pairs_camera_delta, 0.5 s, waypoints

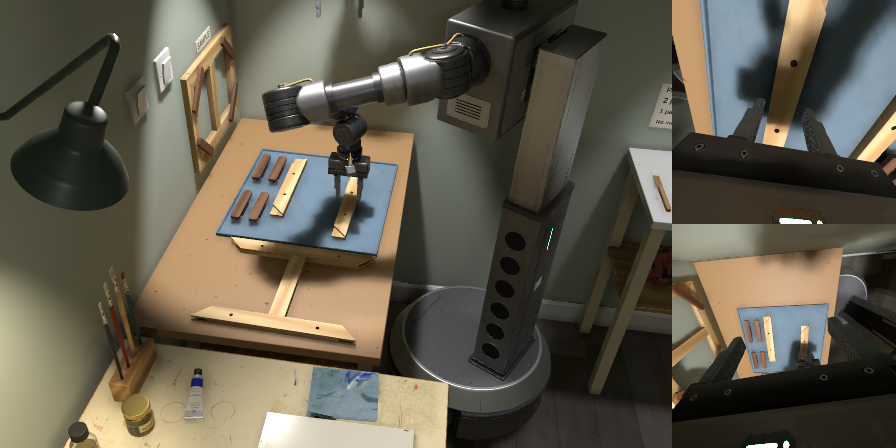R 10 -616 1931, -1 78 62, 100 2 -1, 110. L 36 -88 1896, -1 78 62, -98 -13 15, 50. Base. Camera 1163, 1 -79 -62

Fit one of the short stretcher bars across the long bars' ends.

R: position x=+0 y=+0 z=+0 | L: position x=+0 y=+29 z=+24 | base forward=+0 left=+0 turn_left=+0.0
